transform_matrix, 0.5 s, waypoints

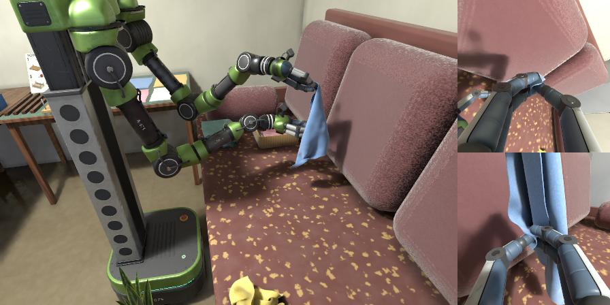R 720 -194 950, 78 -63 -5, -63 -78 1, 0, tips 0 -7 146, 12 3 146, -12 4 147. L 703 -193 1124, 82 -37 -43, -3 -78 62, 0, tips 0 4 145, 12 -1 147, -12 0 146. Base. Camera 322 -1043 1454, 9 83 -55, 99 -14 -5
right matrix: 0.048 -0.627 0.778 0.720 -0.028 -0.779 -0.626 -0.194 0.998 0.009 -0.055 0.950; gripper: 0.000; thumb: 0.000 -0.007 0.146; index: 0.012 0.003 0.146; middle: -0.012 0.004 0.147
left matrix: 0.568 -0.029 0.822 0.703 0.498 -0.783 -0.372 -0.193 0.655 0.621 -0.431 1.124; gripper: 0.000; thumb: 0.000 0.004 0.145; index: 0.012 -0.001 0.147; middle: -0.012 0.000 0.146
base: 0.000 0.000 0.000

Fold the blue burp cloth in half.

right matrix: 0.110 -0.379 0.919 0.712 -0.014 -0.925 -0.380 -0.201 0.994 0.028 -0.107 0.958; thumb: 0.000 0.020 0.129; index: 0.012 -0.017 0.135; middle: -0.012 -0.018 0.135
left matrix: 0.519 -0.229 0.824 0.704 0.170 -0.917 -0.362 -0.158 0.838 0.328 -0.437 1.118; thumb: 0.000 -0.021 0.129; index: 0.012 0.020 0.135; middle: -0.012 0.020 0.135
